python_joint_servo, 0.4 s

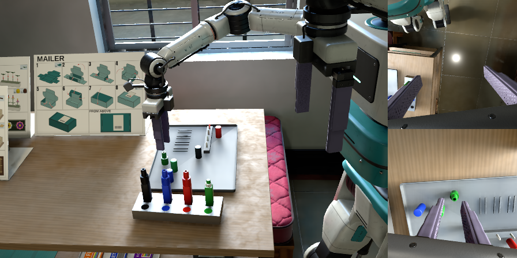R joints 92 43 -109 68 -82 74 51, 561 -339 868, 0 0 -100, -46 -89 0, 35. L joints 153 48 -113 114 -43 99 -119, 310 207 1200, 0 0 -100, 0 100 0, 128. Torso joints 380. Base. Camera 599 831 1591, -10 -86 -51, -99 16 -7
right.servo_j([1.605, 0.751, -1.905, 1.193, -1.426, 1.293, 0.891])
right.gripper.move(0.035)
left.servo_j([2.672, 0.838, -1.969, 1.993, -0.751, 1.723, -2.069])
left.gripper.move(0.128)
torso.move(0.380)
base.move(0.000, 0.000, 0.000)

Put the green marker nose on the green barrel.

right.servo_j([1.576, 0.744, -1.906, 1.164, -1.431, 1.271, 0.847])
left.servo_j([2.672, 0.837, -1.969, 1.992, -0.751, 1.724, -2.070])
